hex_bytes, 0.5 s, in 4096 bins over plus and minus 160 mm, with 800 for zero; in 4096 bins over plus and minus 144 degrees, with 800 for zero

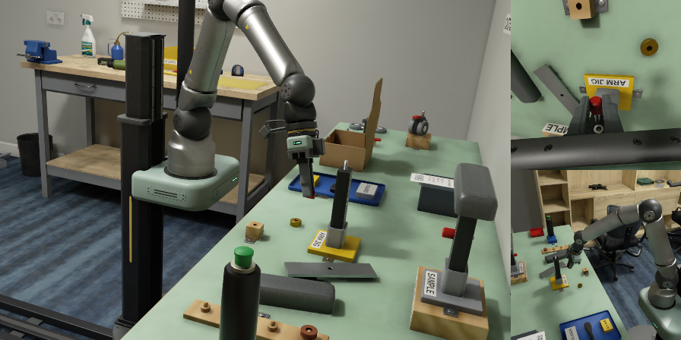R 148 399 1066, 17 93 -33, 33 26 91, 16. Base. Camera 520, 2 32 95, 100 -7 0

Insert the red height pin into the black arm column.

7287F783C7FE8067FFFF3800800800
